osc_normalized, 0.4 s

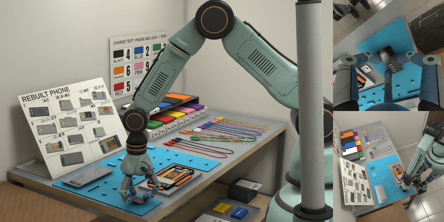R 420 209 8, 0 0 -100, 87 49 0, 37, tips 0 -25 132, 24 14 132, -23 12 132. Base. Camera -320 1192 614, 53 -81 -26, -84 -55 1

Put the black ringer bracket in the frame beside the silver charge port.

[-0.002, -0.061, 0.118, 0.000, 0.000, 0.000, 0.52, 0.000, 0.000, 0.000, 0.000, 0.000, 0.000, 0.000, 0.000, 0.000, 0.000, 0.000, 0.000]
